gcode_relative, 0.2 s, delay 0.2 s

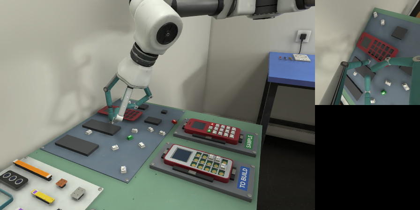R 602 174 820, 46 21 -86, -79 -36 -50, 9, tips 0 0 200, 13 8 146, -14 8 146. Base. Camera 117 402 1105, 70 -57 -43, -63 -78 -1

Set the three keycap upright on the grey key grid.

G91 G1 X-12.6 Y-6.6 Z0.1 A0.0 B0.0 C0.0 S8.6
